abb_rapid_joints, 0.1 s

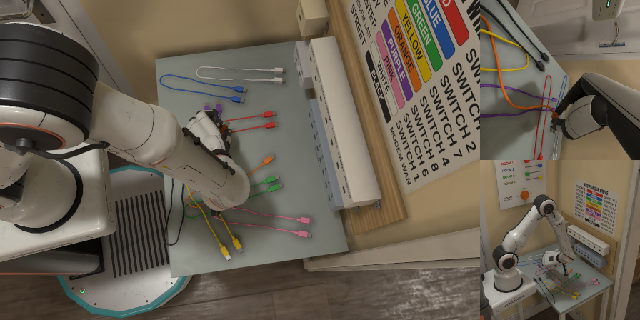R joints 14 37 126 -94 -73 -22, 483 115 66, 52 51 -69, -71 70 -3, 0, tips 21 52 177, 22 83 178, 9 63 91, -15 61 81, -31 59 73. Torso joints 556. Camera 451 -270 920, 7 32 -95, 97 -24 -1
MoveAbsJ [14.0,37.0,125.5,-94.5,-72.7,-22.3], vmax, fine, tool0;
g_MoveTo 0.2;
Set_thumb [21.3,51.6,176.6];
Set_index [22.5,82.8,178.1];
Set_middle [9.4,63.4,90.6];
Set_ring [-14.5,60.7,80.9];
Set_little [-30.8,58.8,73.4];
Set_torso [555.9];

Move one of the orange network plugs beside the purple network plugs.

MoveAbsJ [10.1,37.3,125.3,-100.6,-75.7,-22.3], vmax, fine, tool0;
g_MoveTo 0.0;
Set_thumb [23.3,64.6,172.6];
Set_index [24.5,69.8,174.1];
Set_middle [9.3,64.3,89.1];
Set_ring [-15.0,61.3,80.1];
Set_little [-30.0,59.1,73.4];
